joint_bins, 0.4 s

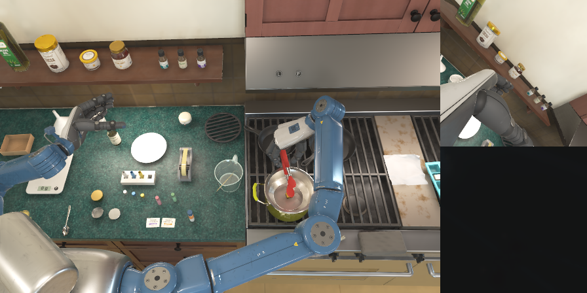R joints 70 72 -58 68 -61 110 91, 603 -647 194, -12 2 -99, -9 100 3, 38, tips 21 37 177, 33 96 178, 9 96 178, -15 57 94, -30 56 85. L joints 65 33 -49 139 24 -85 145, 653 -32 456, 47 -87 -17, -86 -49 13, 136, tips 21 15 175, 30 -148 177, 6 -149 178, -18 -150 173, -40 -147 146. Torso joints 425. Camera -91 -479 1393, 53 6 -84, 3 -100 -6

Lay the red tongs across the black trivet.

128 128 128 128 128 128 128 54 128 133 128 128 126 128 128 124 128 128 128 128 128 128 128 128 128 128 128 128 128 128 255 128 128 128 128 128 128 128 128 128 128 128 128 128 128 128 128
